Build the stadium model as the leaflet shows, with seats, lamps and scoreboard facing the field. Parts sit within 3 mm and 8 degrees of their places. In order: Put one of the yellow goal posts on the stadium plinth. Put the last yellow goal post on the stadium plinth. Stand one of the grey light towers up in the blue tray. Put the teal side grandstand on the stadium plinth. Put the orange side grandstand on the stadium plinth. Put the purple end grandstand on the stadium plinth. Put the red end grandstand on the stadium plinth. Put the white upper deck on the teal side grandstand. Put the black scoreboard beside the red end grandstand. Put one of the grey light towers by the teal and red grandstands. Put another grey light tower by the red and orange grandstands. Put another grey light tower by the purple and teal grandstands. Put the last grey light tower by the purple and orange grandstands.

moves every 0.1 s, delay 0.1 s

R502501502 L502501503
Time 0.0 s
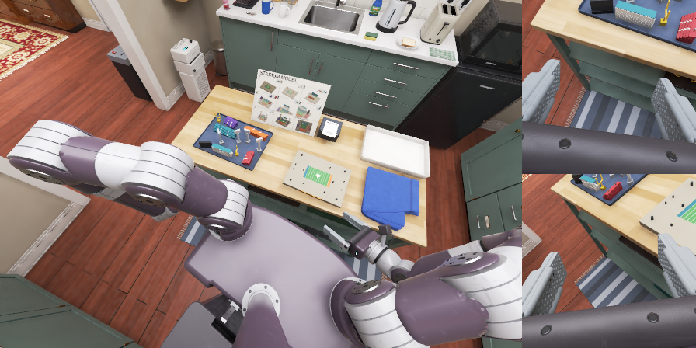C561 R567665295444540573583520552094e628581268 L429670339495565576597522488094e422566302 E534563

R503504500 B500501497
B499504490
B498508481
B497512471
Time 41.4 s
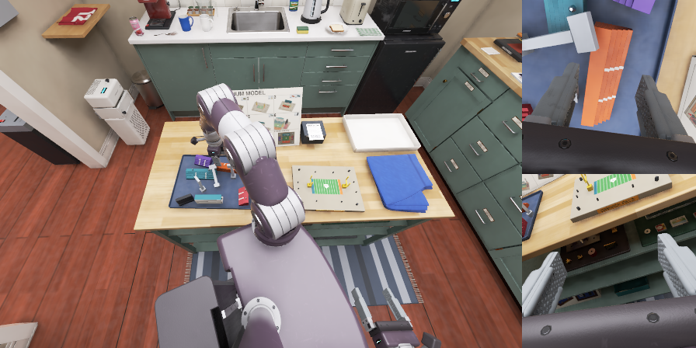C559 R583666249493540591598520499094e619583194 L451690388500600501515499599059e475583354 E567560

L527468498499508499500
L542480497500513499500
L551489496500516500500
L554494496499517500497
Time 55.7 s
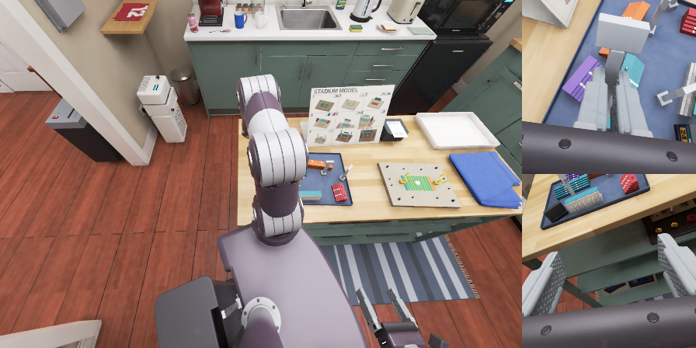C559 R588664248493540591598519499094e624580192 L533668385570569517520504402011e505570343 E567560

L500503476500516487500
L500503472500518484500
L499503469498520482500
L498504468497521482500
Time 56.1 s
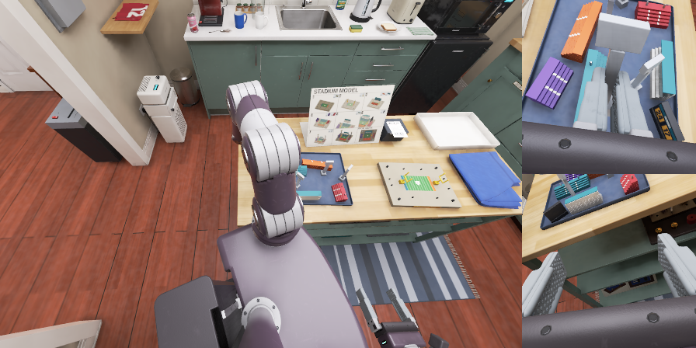C559 R588664248493540591598519499094e624580192 L531669373582557498497501400011e498577347 E567560

L498512471496519484500
L498522476497516487500
L500532485498510492500
L501537495499504497500
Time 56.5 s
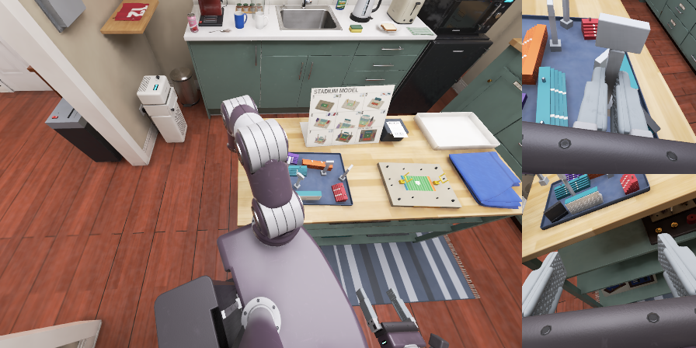C559 R588664248493540591598519499094e625580192 L530674361589536472470500405011e493592352 E567560

L502537499
L502533500
L502521500
L501509501
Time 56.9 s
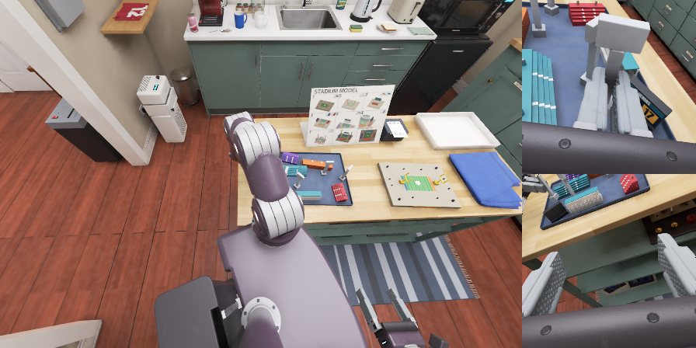C559 R588664248493540591598519499094e625580192 L530688359589532468466500406011e492608355 E567560

hold
hold
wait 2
L502501501
L503500501
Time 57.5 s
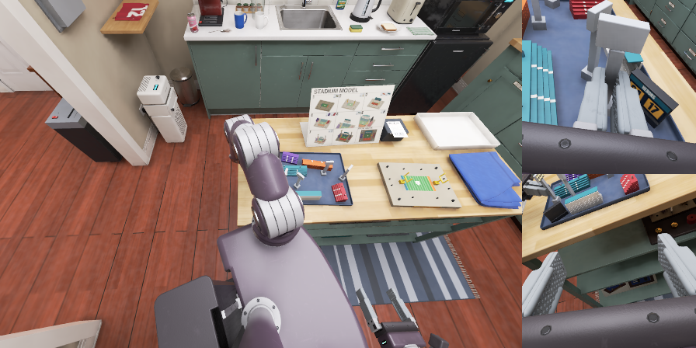C559 R588664248493540591598519499094e625580192 L529690359589533469467500406011e492609355 E567560

hold
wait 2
L501502500
L501504500
L501505500
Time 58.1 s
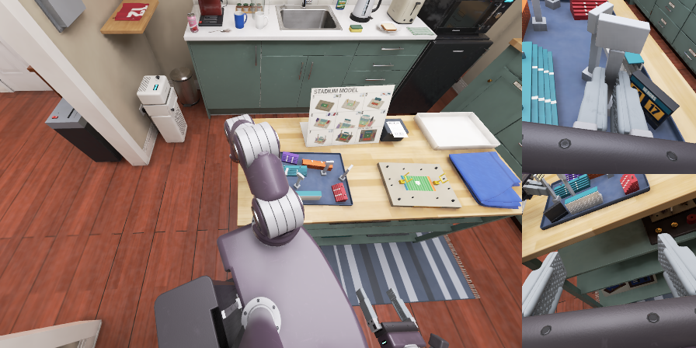C559 R588664248493540591598519499094e625580192 L530690360589533469467500406011e492609355 E567560

L501506500
L501506500
L501507500
L501507500
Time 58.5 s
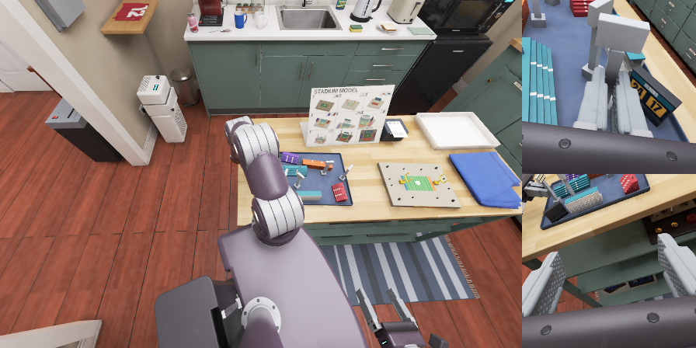C559 R588664248493540591598519499094e625580192 L530692360589533468466500406011e492611355 E567560

L501507500
L502506500
L502506500
L501507500
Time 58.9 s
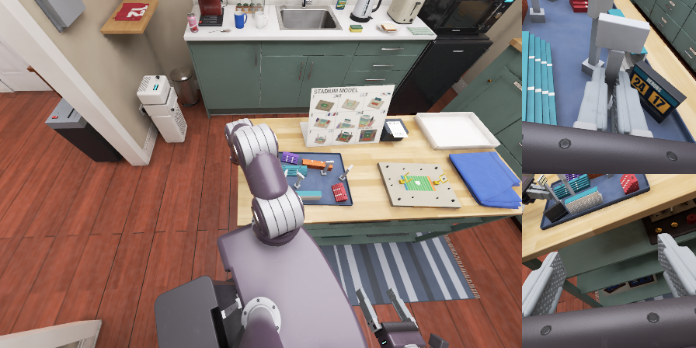C559 R588664248493540591598519499094e625580192 L530695359589533468467500406011e492613355 E567560

L501507500
L501507500
R503501501 L502501500
hold
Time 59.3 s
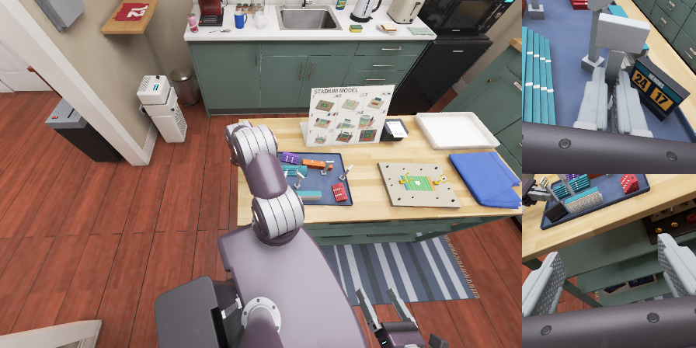C559 R588664248493540591598519499094e625580193 L530696360589532468466500406011e492616355 E567560

hold
hold
hold
hold
L501501501500500500540
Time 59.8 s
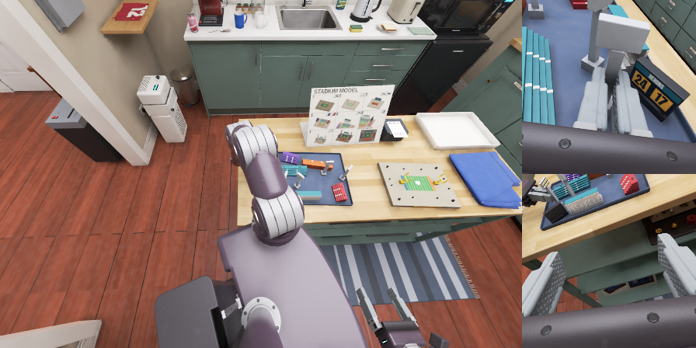C559 R588663249493540591598519499094e625580193 L530696359589533468466500406011e492615355 E567560

L501501501500501500540
L501501501500501500540
L501501500500500500518
hold
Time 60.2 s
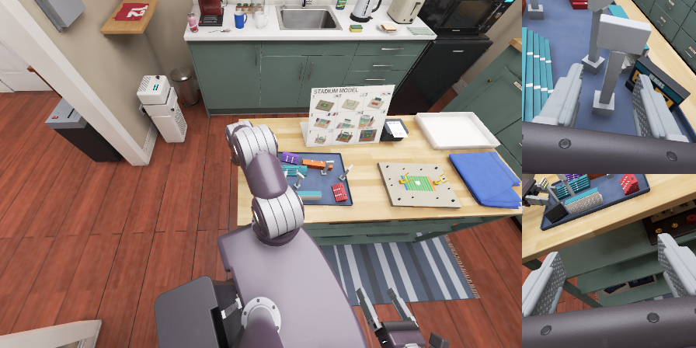C559 R588663249493540591598519499094e625580193 L530696360589533468466500406053e492615355 E567560

hold
hold
L501491501
L501478501
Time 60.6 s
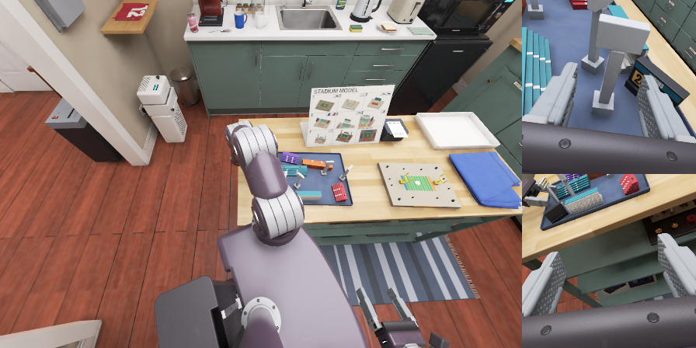C559 R588663249493540591598519499094e625580193 L530696359589533468466500406062e492615355 E567560

L502465500
L503457500
L507455507502497504500
L513458515503494508500
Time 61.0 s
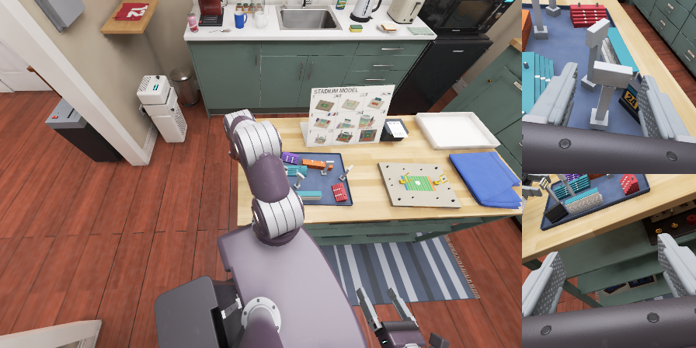C559 R588663249493540591598519499094e625580193 L530683360589533469467500406062e492602354 E567560

L520472524504490514500
L526489533504485519500
L528503537504483521500
L527512537503484521500
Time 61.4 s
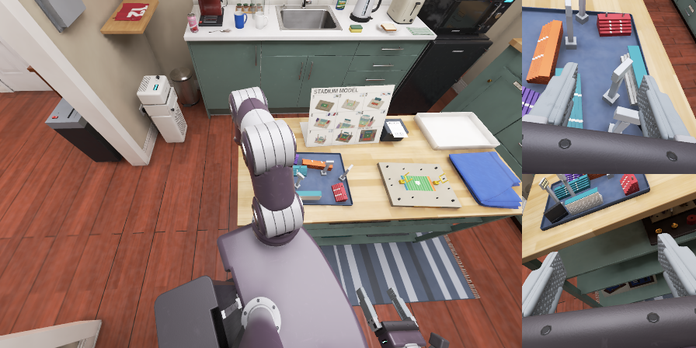C559 R588663249493540591598519499094e625580193 L537670369584552484481501402062e501581350 E567560

L519526527502488516500
L510540515501492510500
L504543507
L501537503
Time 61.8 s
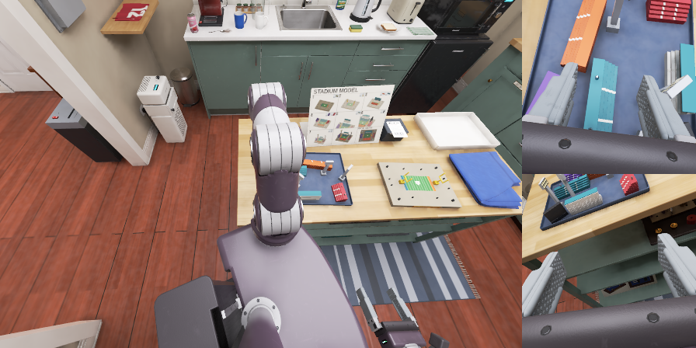C559 R588663249493540591598519499094e624580193 L545680380572570499498501400062e511580351 E567560

L501524501
L501511500
hold
hold
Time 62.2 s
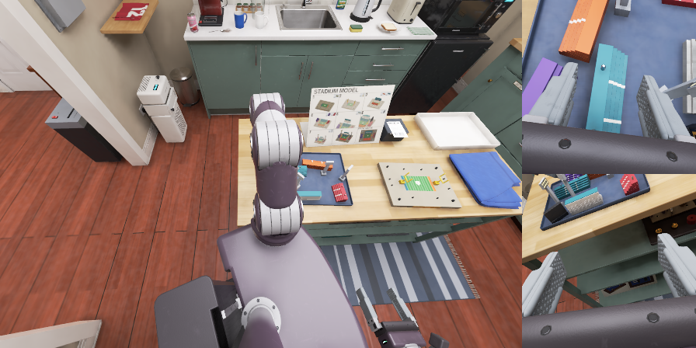C559 R588663249493540591598519499094e624580193 L545690380571570500499501400062e511588353 E567560

L501516501500500500491
L500530501
L500533500
L501526501
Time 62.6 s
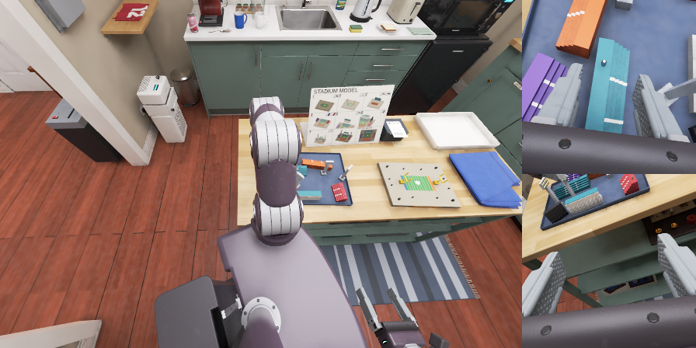C559 R588663249493540591598519499094e624580193 L545695381572570500499501400053e511594355 E567560

L501515500
hold
hold
hold
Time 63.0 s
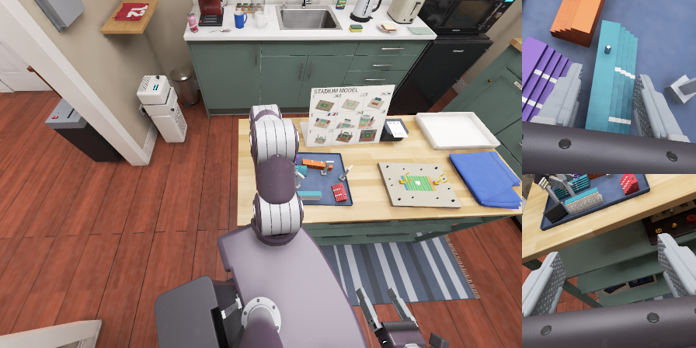C559 R588663249493540591598519499094e624580193 L545702380572570500499501400053e510600356 E567560

L501502501
L501502501500500501460
L501502501500500501460
L501501501500500500465
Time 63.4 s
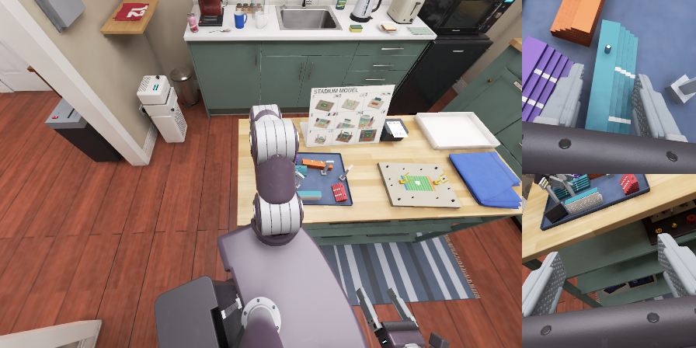C559 R588663249493540591598519499094e624580193 L545702380571570500499501400035e511599356 E567560

hold
L502500500
L502489501
L501476501
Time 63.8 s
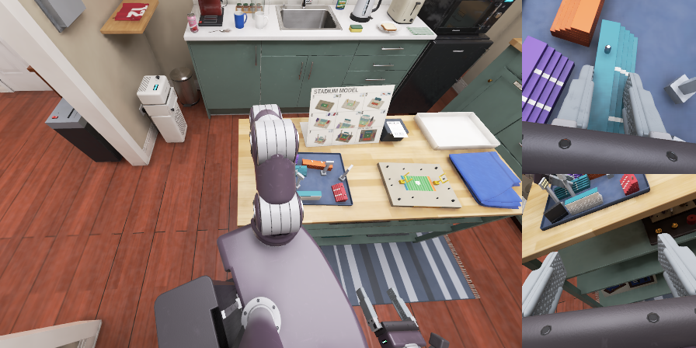C559 R588663249493540591598519499094e624580193 L545702380571570500499501400032e511599356 E567560

L501463501
L501455500
L504451501
L509452501
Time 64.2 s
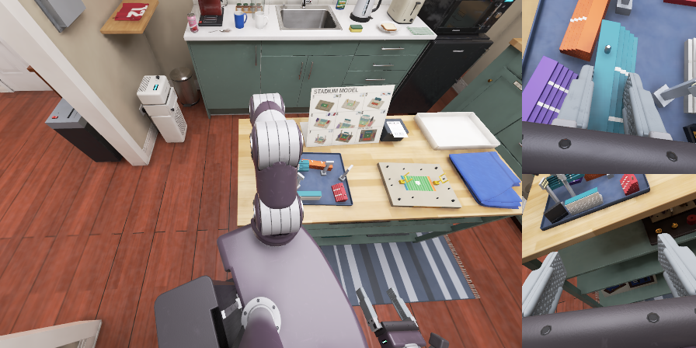C559 R588663249493540591598519499094e624580193 L545687380571570501500501400032e511586352 E567560

L523460501
L538471500
L548483500500501500500
L552492500
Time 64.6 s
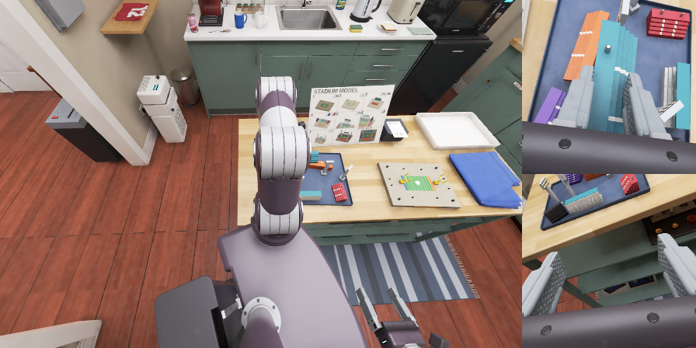C559 R588663249493540591598519499094e625580193 L554670380571570500499501400032e517572347 E567560

L553496500
L552497501500500500500
L551497501
L549497501
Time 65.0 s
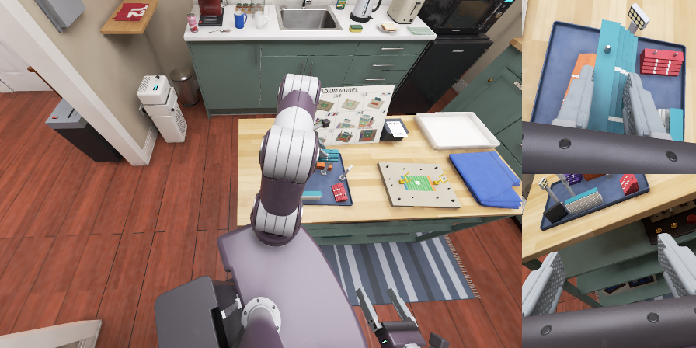C559 R588663249493540591598519499094e624580193 L575667380571571500499501400032e530571345 E567560

L542497501
L533498502
L520499502
hold
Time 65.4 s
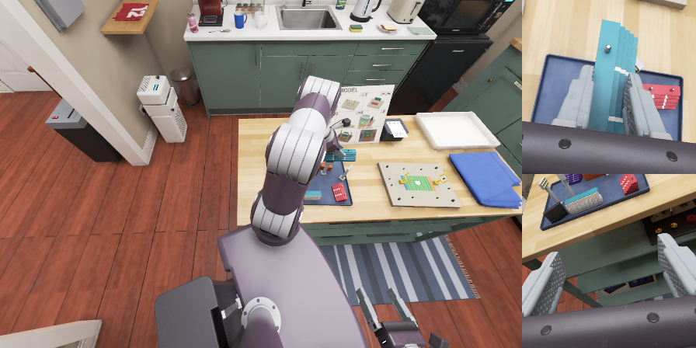C559 R588663249493540591598519499094e624580193 L592666379571571500499501400032e539572344 E567560

hold
hold
hold
hold
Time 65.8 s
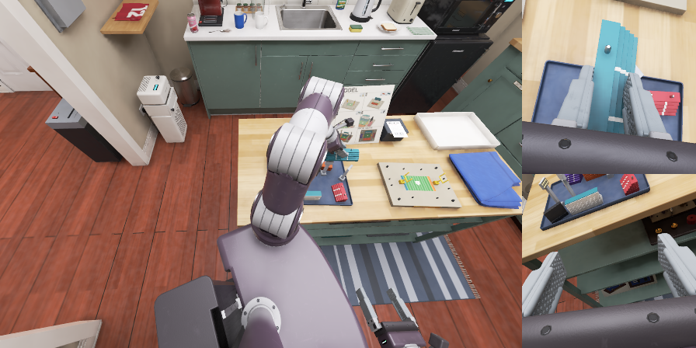C559 R588663249493540591598519499094e624580193 L594665379571570500499501400032e541572344 E567560

L502502503
hold
hold
hold
hold
